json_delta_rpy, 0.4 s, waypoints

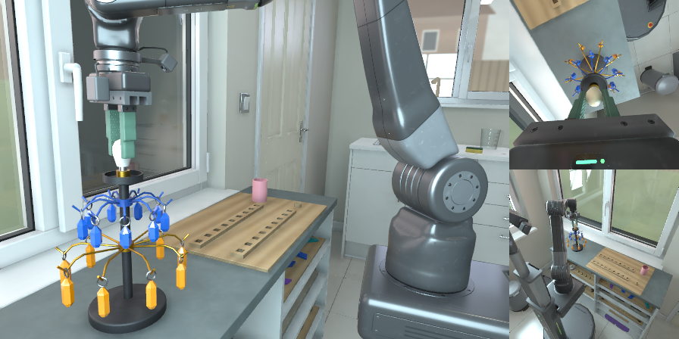R 557 254 293, 0 0 -100, -94 34 0, 29. Base. Camera 153 710 381, 34 -92 -19, -93 -36 3

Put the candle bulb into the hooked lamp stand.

{"arm": {"position": {"x": -1.9, "y": -0.7, "z": -2.0}, "rotation": {"roll": 0.0, "pitch": 0.0, "yaw": -21.5}, "grip": 0.37}, "base": {"forward": 0.2, "left": -0.1, "turn_left": 0.0}}
